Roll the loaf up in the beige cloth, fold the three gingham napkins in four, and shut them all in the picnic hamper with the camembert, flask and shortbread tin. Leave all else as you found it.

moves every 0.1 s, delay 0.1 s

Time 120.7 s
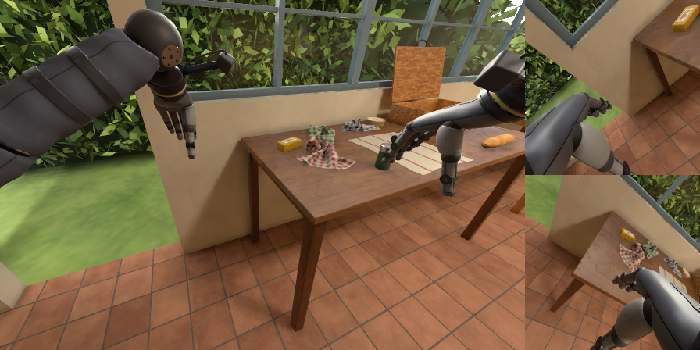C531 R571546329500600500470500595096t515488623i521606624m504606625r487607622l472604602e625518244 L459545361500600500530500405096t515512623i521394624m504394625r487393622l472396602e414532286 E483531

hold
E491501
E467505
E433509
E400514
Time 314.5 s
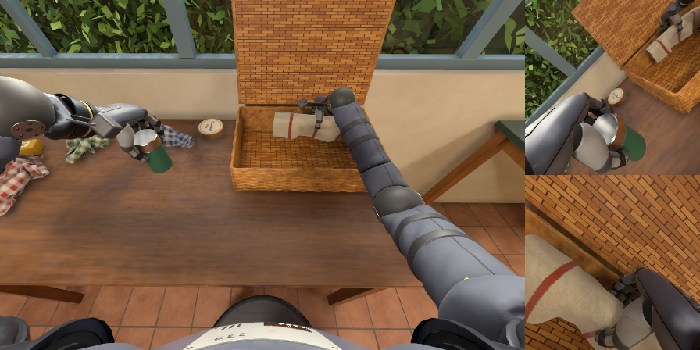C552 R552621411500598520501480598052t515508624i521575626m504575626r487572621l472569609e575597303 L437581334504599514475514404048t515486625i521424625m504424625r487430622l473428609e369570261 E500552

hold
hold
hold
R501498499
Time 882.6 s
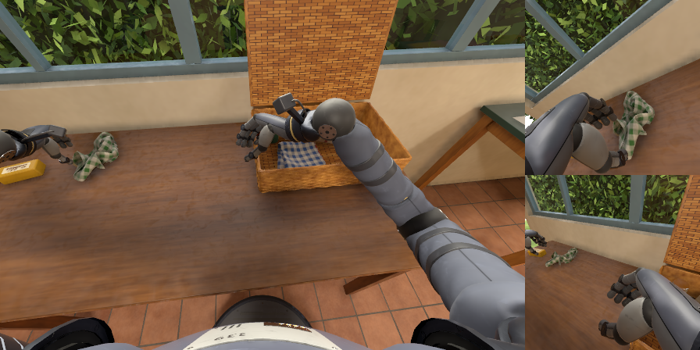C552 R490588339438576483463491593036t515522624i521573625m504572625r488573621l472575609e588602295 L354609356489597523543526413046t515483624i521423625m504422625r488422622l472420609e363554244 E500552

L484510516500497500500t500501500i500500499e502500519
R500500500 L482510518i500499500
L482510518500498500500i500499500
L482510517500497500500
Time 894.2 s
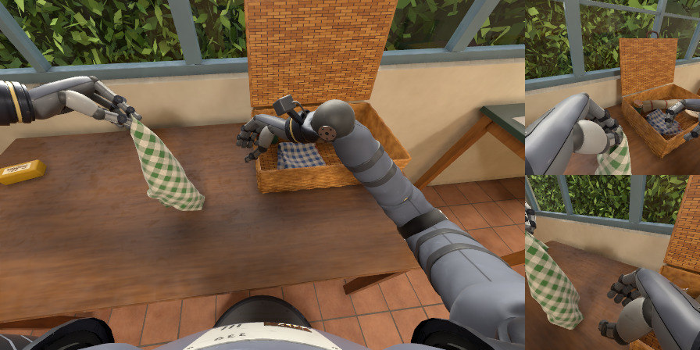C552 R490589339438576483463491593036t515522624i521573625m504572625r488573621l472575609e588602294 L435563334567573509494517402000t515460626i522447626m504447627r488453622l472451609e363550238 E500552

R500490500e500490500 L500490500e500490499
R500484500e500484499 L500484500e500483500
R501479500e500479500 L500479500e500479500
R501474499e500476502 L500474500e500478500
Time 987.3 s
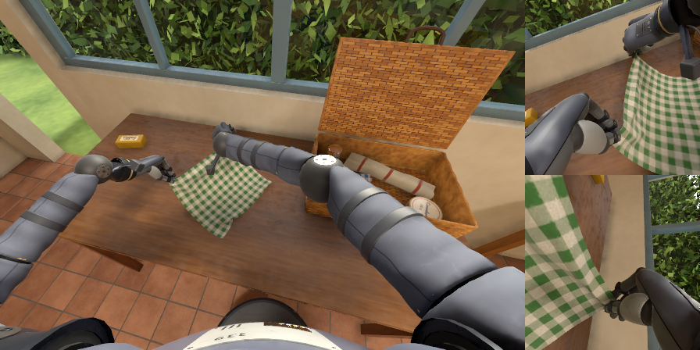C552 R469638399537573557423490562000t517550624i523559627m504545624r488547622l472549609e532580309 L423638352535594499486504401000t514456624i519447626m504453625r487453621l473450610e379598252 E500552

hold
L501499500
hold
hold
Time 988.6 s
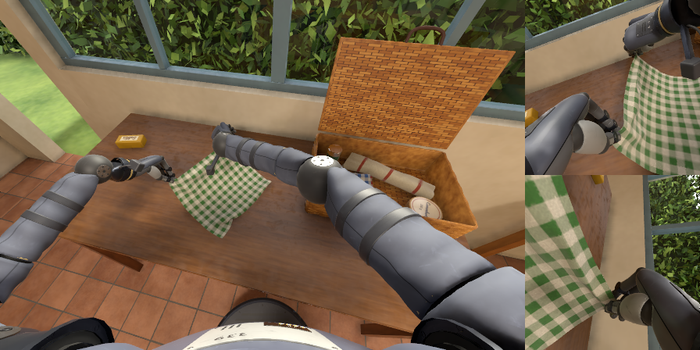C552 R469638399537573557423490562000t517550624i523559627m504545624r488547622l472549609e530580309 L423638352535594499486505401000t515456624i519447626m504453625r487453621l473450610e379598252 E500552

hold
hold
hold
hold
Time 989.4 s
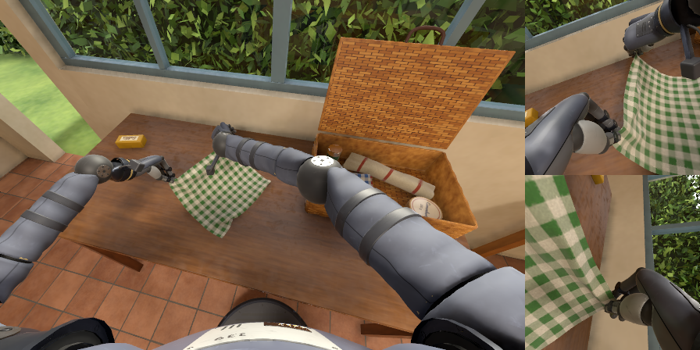C552 R469638399537573557423490562000t517550624i523559627m504545624r488547622l472549609e530580309 L423638352535594499486504401000t515456624i519447626m504453625r487453621l473450610e379598252 E500552

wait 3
R500496500 L500495500
R499491501 L499491501
R499489502 L499489502500500499500
R499489501500501499500 L499490501
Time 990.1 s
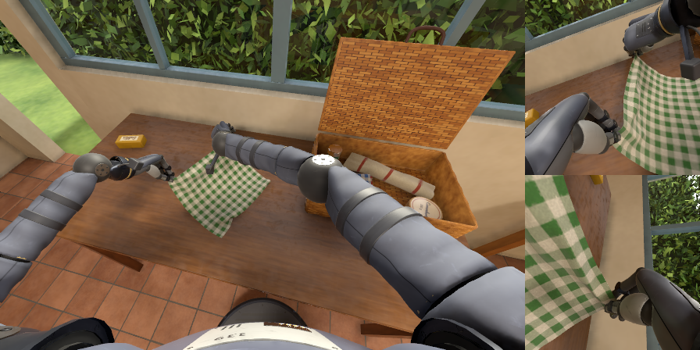C552 R469637399537573557422490562000t517550624i523559627m504545624r488547622l472549609e531579309 L423637352535594499486505401000t515456624i519447626m504453625r487453621l473450610e378597253 E500552

R499490501 L498490501500500499500
R498489501 L498489501
R498489501 L499489501500500499500
R499489501 L500489501
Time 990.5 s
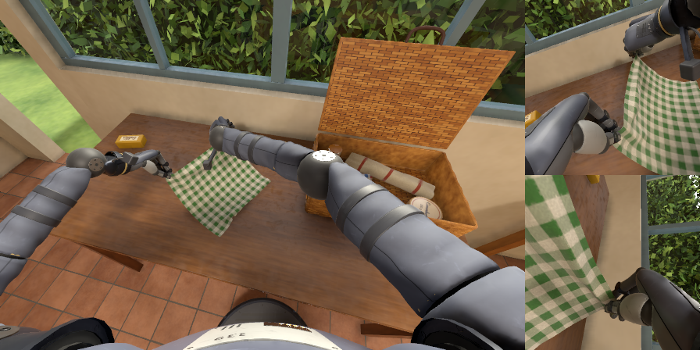C552 R469632400538573557423491563000t517550624i523559627m504545624r488547622l472549609e530577310 L422632353536593499486505401000t515456624i519447626m504453625r487453621l473450610e378596253 E500552

R499490501500500499500 L499489501500500499500
R499490502 L498489501500500499500
R499489501500500499500 L498489501500500499500
R499487501 L499488501500500498500
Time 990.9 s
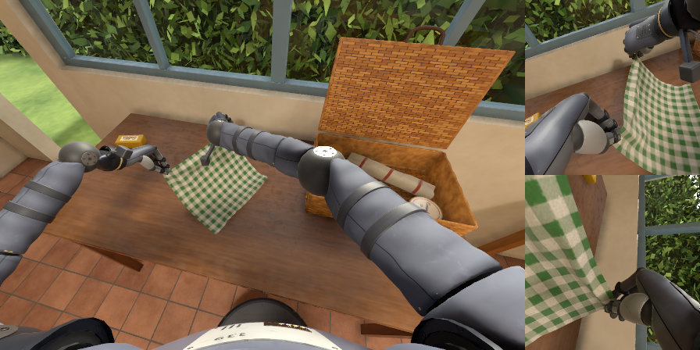C552 R468627401539572557423491563000t517550624i523559627m504545624r488547622l472549609e530575310 L422627354537593499486505401000t515456624i519447626m504453625r487453621l473450610e377594254 E500552

R499487501500500499500 L500487501
R500488501 L499487501500501498500
R499488500500500499500 L499488501
R499488501 L499489501499500499500
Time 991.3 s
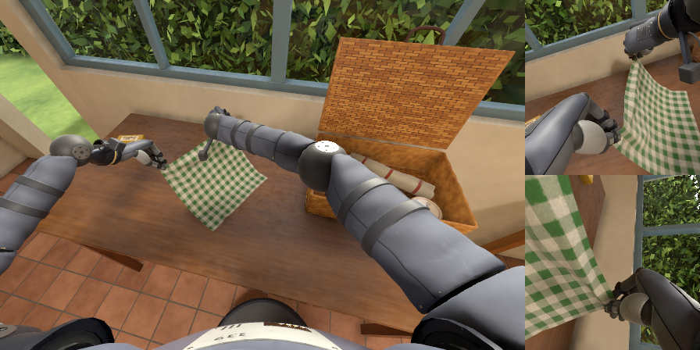C552 R467622401539572557423493563000t517550624i523559627m504545624r488547622l472549609e530572311 L421622354540592499486505401000t515456624i519448626m504453625r487453621l473450610e376593255 E500552

R499492501501500499500 L500493501
L500497500
hold
hold
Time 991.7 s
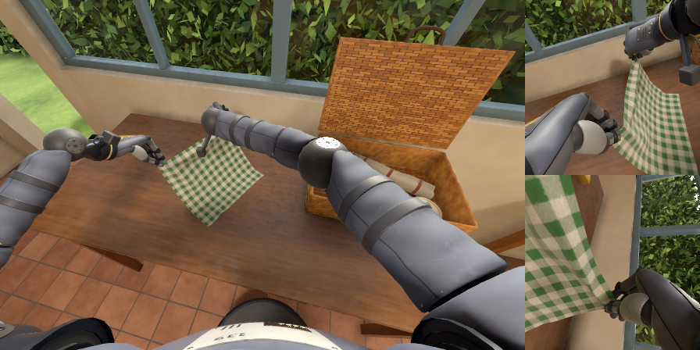C552 R467619401540571558423493563000t517550624i523559627m504545624r488547622l472549609e530571312 L421619354540591498486505401000t515456624i519448626m504453625r487453621l473450610e376592256 E500552

hold
hold
hold
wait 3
R500504500 L502504498501499500500
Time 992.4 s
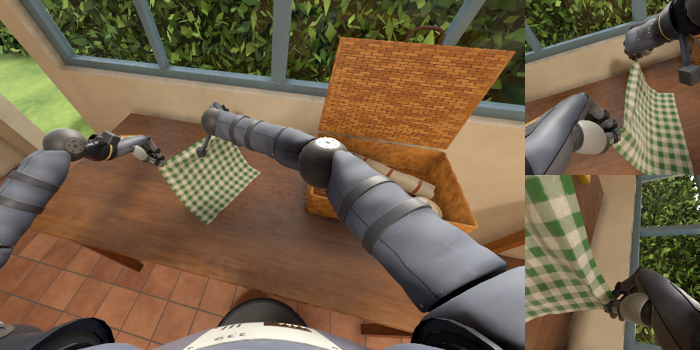C552 R467619401540571558423493563000t517550624i523559627m504545624r488547622l472549609e530571311 L421619354540591498486505401000t515456624i519448626m504453625r487453621l473450610e376592256 E500552

R500509500499499501500 L504509496
R500511500 L505511495501499501500
R500510501500498501500 L505510496
R500510500 L506510496501499501500
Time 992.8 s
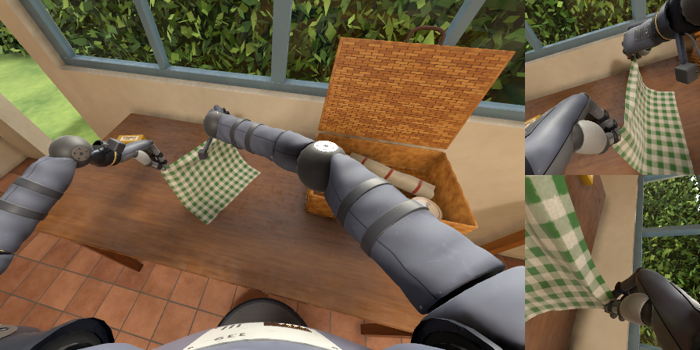C552 R467622402539572558422493562000t517550624i523559627m504545624r488547622l472549609e529572311 L422622353540592500487506401000t515456624i519448626m504453625r487453621l473450610e376593254 E500552

R501510500500499501500 L506510495501499501500
R500510500500499502500 L505510495501499501500
R500510500 L504511496500499501500
R501511499500499501500 L504511497500499501500
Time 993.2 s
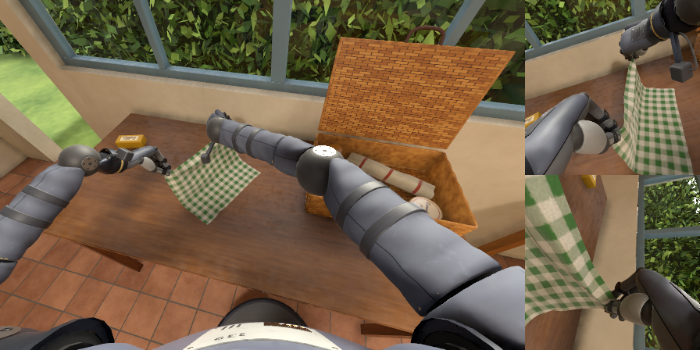C552 R467627402536573558421491560000t517550624i523559627m504545624r488547622l472549609e529575310 L424627351538592502489507401000t515456624i519447626m504453625r487453621l473450610e376594251 E500552

R501512498 L504511498501499501500
R503512499500499502500 L503511498501499501500
R503511498 L502511497501499501500
R503511498500500502500 L502511497501499502500
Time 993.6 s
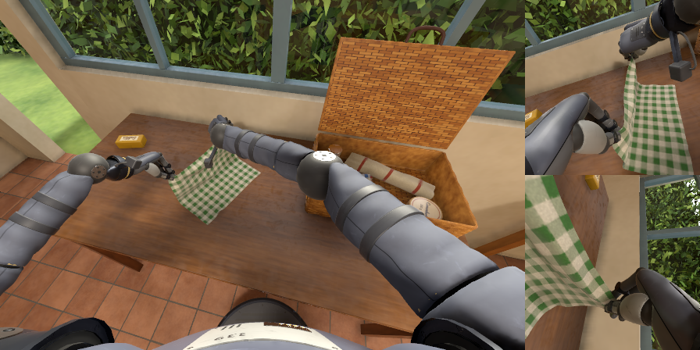C552 R467632401534573559420490559000t517549624i523559627m504545624r488547622l472549609e530577310 L426632350537593503490507401000t515456624i519448626m504453625r487453621l473450610e377596250 E500552

R502511498499500502500 L503512498
R503511499e501502499 L503511498
R503511498500500502500 L503511498501499501500
R504509496500500503500 L504510496
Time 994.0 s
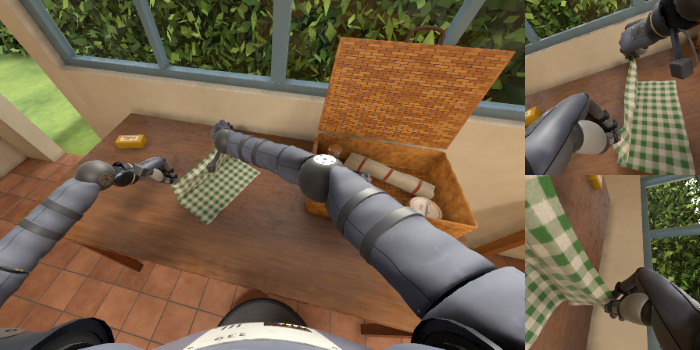C552 R468637400533574558420489559000t517549624i523559627m504545624r488547622l472549609e531579309 L427637349535593504491508401000t515456624i519447626m504453625r487453621l473450610e378598249 E500552

R507508495500500503500 L506509494501500500500
R508508494499500503500 L507507494502500500500
R508508494499500503500 L508507494
R508507494500499503500 L508507494502500500500
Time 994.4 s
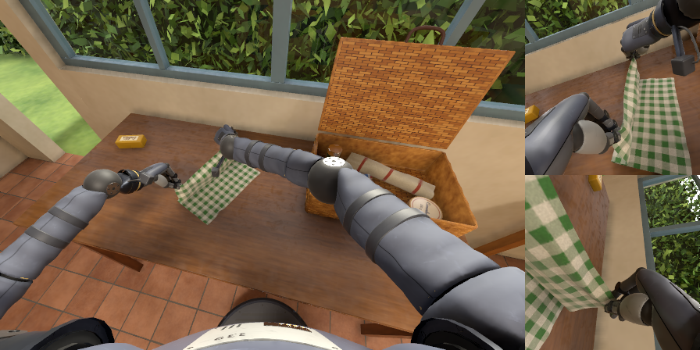C552 R471641398529576558421485559000t517549624i523558627m504545624r488547622l472549609e536582310 L429640347535594507491510401000t515456624i519447626m504453625r487453621l473450610e379600246 E500552

R508507494500499503500 L507508494
R508507494500500503500 L507507494501500500500
R508507494499500503500 L508507493502500501500
R508507494499499502500 L508507493
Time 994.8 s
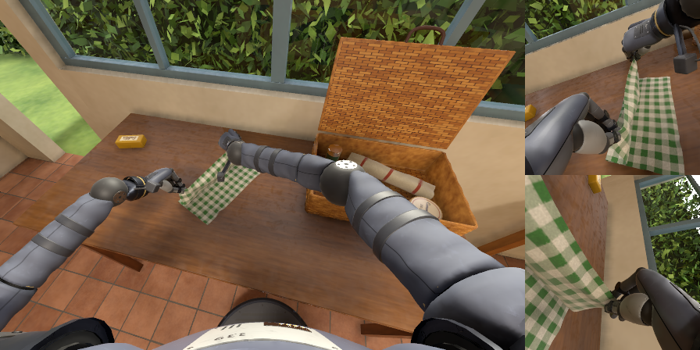C552 R474644396526577558421482559000t517549624i523558627m504545624r488547622l472549609e543585310 L432644345535593509491512401000t515456624i519447626m504453625r487453621l473450610e380602244 E500552

R508506494500499502500 L508507493501500501500
R508507494 L508507494501500501500
R508507494500499502500 L508506494502500500500
R508507494 L508507493502500500500
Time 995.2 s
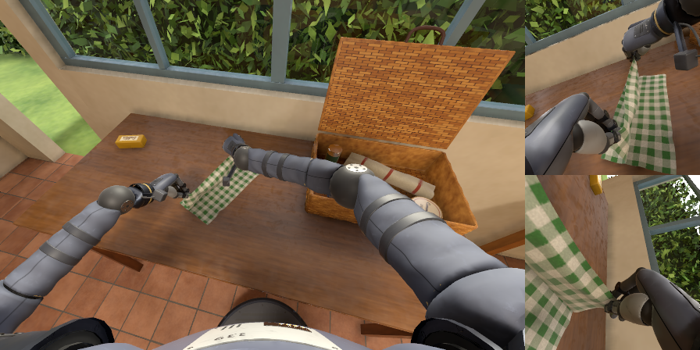C552 R477646393523578558421480558000t517549624i523558627m504545624r488547622l472549609e549588310 L435646342533594510491514401000t515456624i519447626m504453625r487453621l473450610e382605241 E500552

R508506493500499502500 L508507493502500501500
R508507493e513503499 L508507493
R509507493499499502500e512503500 L508506494501500501500
R509508494499499502500e512504498 L508508493502500501500
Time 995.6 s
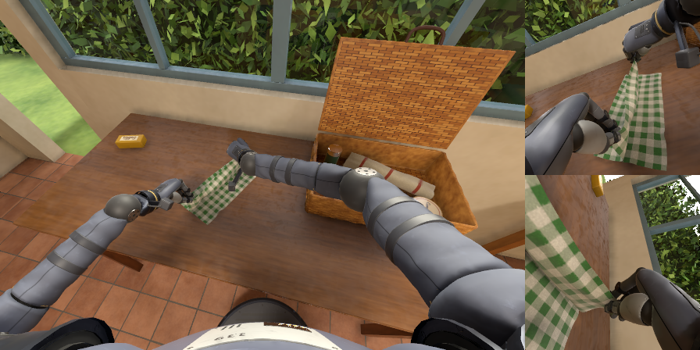C552 R481649390520579558421478557000t517549624i523558627m504545624r488547622l472549609e555590310 L439649339533594513491517402000t515456624i519448626m504453625r487453621l473450610e384607238 E500552

R509510494500499502500e511506496 L509509493502500501500
R508510493500499502500 L509509493502500501500
R508510493500499502500 L509510493502500501500
R509510493500499502500 L508510493502499502500
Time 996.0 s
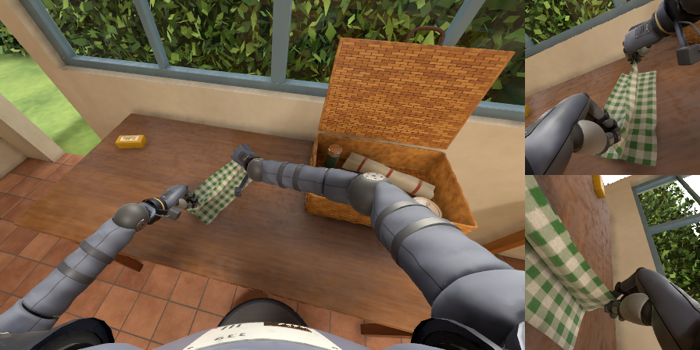C552 R484653388517579558421476556000t517549624i523558627m504545624r488547622l472549609e560592308 L442653337531594515491519402000t515456624i519448626m504453625r487453621l473450610e387611234 E500552

R508510494500499502500 L508510493502499502500
R509510494500499501500 L508510493502500501500
R508509493500498501500 L508510493502500501500
R509510493500499502500 L508510493502500501500
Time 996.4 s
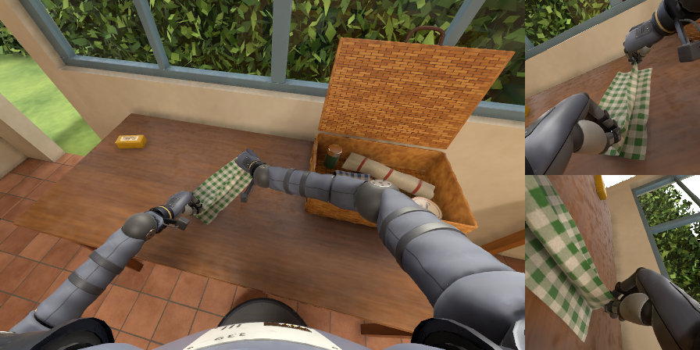C552 R487658385514580559420474554000t517549624i523558627m504545624r488547622l472549609e564596306 L446658334529594519491522403000t515456624i519448626m504453625r487453621l473450610e392614230 E500552

R509510494500499502500 L509510493502500501500
R507510495499499502500 L508511494
R506511495499499502500 L505511495501500500500
R505512496499499502500 L504512495501500500500
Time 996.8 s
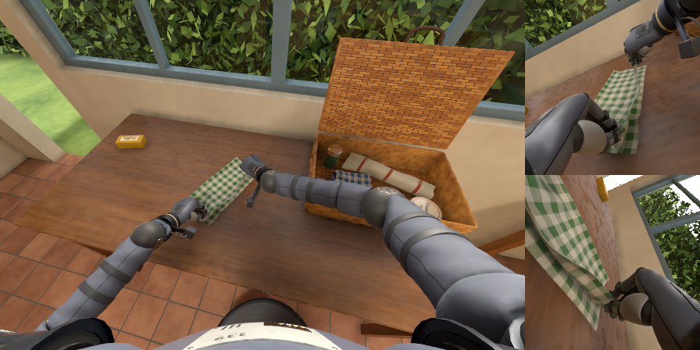C552 R491663382511581558420472553000t517549624i523558627m504545624r488547622l472549609e568599303 L449663331528594521491524403000t515456624i519448626m504453625r487453621l473450610e396618227 E500552

R505511496499499502500 L504511496501500500500
R504506498 L503506498501500500500
R502502499 L502502499
hold
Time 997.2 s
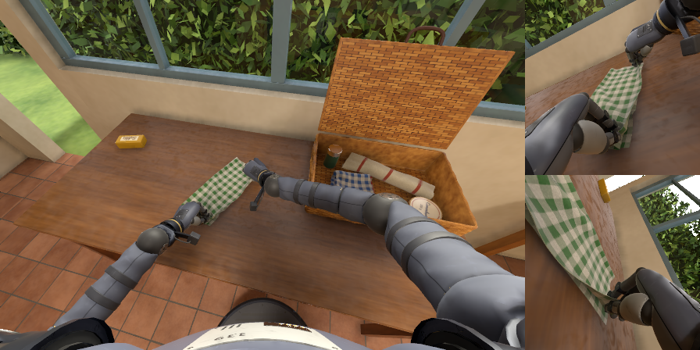C552 R492666381508581558420471553000t517549624i523558627m504545624r488547622l472549609e570601301 L451666330528593522491526404000t515456624i519448626m504453625r487453621l473450610e399619225 E500552

hold
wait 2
R499500500
R499500501
hold
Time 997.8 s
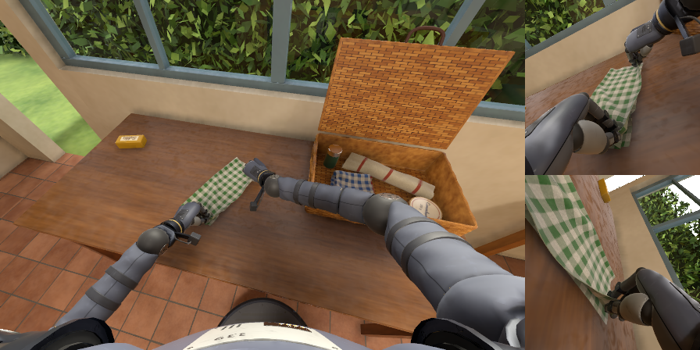C552 R492666381509581558420471553000t517549624i523558627m504545624r488547622l472549609e570601301 L451666330528593522491525404000t515456624i519448626m504453625r487453621l473450610e399619224 E500552

hold
hold
Rt500515493i497484494m500499498r500502500l500501500 Lt502484493i500513495m500503498r500498501l499499500
Rt499499499i498495497m500509501r499510501l499507501 Lt501498497i501500499m500492500r500492501l498493501
Rt499485500i499509499m500519501r500516501l499519501 Lt500514500i501489500m500483500r500482501l499481500
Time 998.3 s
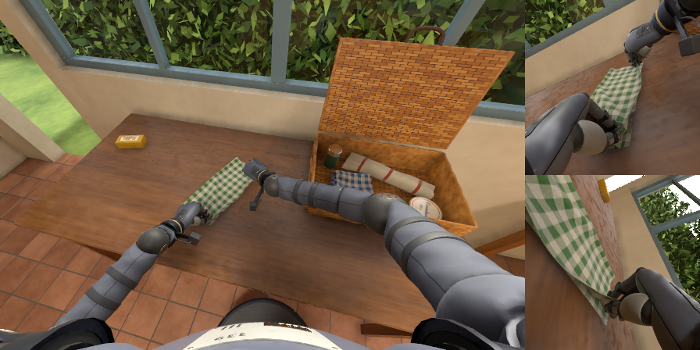C552 R492666381509581558420471553000t517549624i523558627m504545624r488547622l472549609e570601301 L451666330528593522491525404000t515456624i519448626m504453625r487453621l473450610e399619224 E500552

Rt499476501i499511499m500526503r500516500l501516500 Lt500520501i501484500m500478502r500481500l500478500
Rt497472501i499509498m500523502l501511499 Lt500521501i501482499m501482500l501486499
Rt499484500i499505499m500509500r500508499l501507499 Lt500510500i501491499m500492500r500493499
Rt500495500i500501500m500501500 Lt500502500i500498500
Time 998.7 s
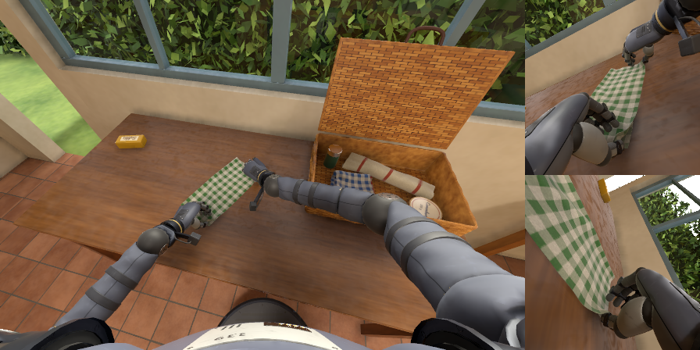C552 R492666381509581558420471553025t515529624i521568626m504569626r487565622l472567610e570601301 L451666330528593522491526404026t515474624i521432626m504432626r487433622l472429610e399619224 E500552

Lm500501500
Rm500499500
R500499500t500501500 L499499500
hold
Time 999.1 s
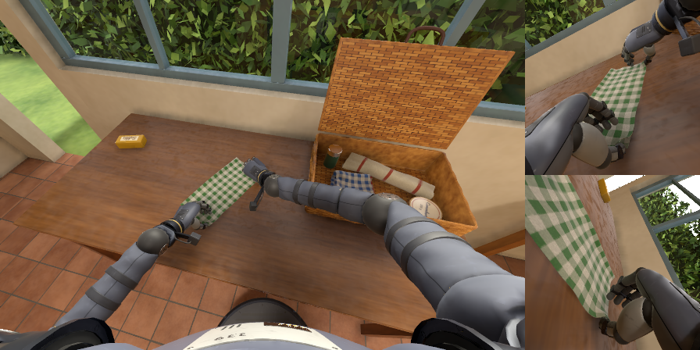C552 R492666381508581557420471553031t515524624i521570626m504570626r487570621l472572609e570601301 L451666330528593522491526404030t515476624i521430626m504431625r487430621l472428609e399619224 E500552

R500498500 L500499500
L501499500
L500498500
R500499500 L500498500
